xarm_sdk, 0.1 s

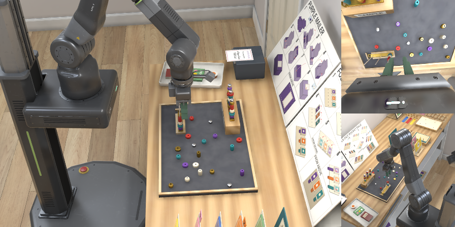R 447 -172 122, 0 0 -100, 10 -100 0, 25. Camera 597 -1517 1244, -11 76 -64, 99 9 -6
arm.set_servo_cartesian([447.2, -172.3, 122.2, -179.8, 0.0, 5.7])
arm.set_gripper_position(193)

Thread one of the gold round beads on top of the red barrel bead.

arm.set_servo_cartesian([470.3, -213.7, 107.8, -180.0, 0.1, 2.0])
